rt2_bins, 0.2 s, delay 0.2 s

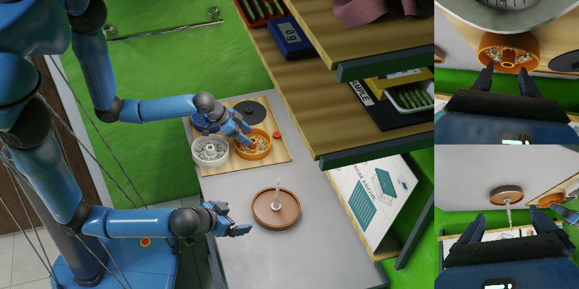R 520 -118 135, 51 55 -66, -73 68 0, 94. L 530 274 69, 67 7 -74, -10 100 0, 54. Base. Camera 599 -849 1258, -11 67 -74, 99 12 -4

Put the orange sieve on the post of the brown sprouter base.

0 128 128 128 128 128 128 0 133 129 121 128 128 128 217 128 128 128
